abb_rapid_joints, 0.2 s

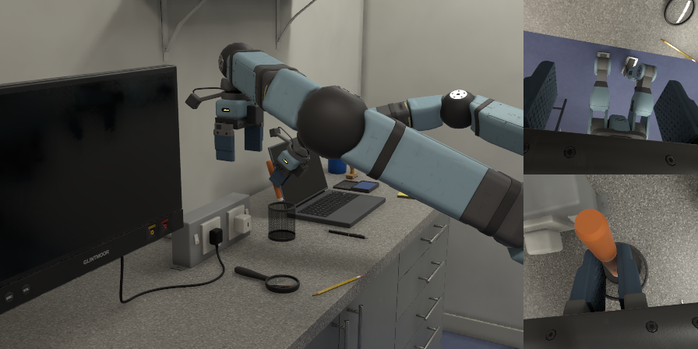R joints 104 26 -119 58 -89 46 -142, 891 -299 175, 60 -1 -80, -2 -100 -1, 15. L joints 120 26 -107 69 -64 97 -139, 701 204 379, 0 0 -100, 0 -100 0, 94. Torso joints 304. Camera 30 1257 648, 49 -83 -25, -86 -51 -1
T_ROB_R: MoveAbsJ [103.6,25.9,-119.4,57.6,-88.6,46.1,-141.6], vmax, fine, tool0;
T_ROB_R: g_MoveTo 14.7;
T_ROB_L: MoveAbsJ [119.6,25.7,-106.8,68.9,-64.2,96.7,-139.2], vmax, fine, tool0;
T_ROB_L: g_MoveTo 94.0;
Set_torso [304.2];

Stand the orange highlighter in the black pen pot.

T_ROB_R: MoveAbsJ [103.0,26.0,-119.6,57.8,-89.1,45.4,-141.0], vmax, fine, tool0;
T_ROB_R: g_MoveTo 0.0;
T_ROB_L: MoveAbsJ [119.6,25.6,-106.8,68.8,-64.2,96.7,-139.2], vmax, fine, tool0;
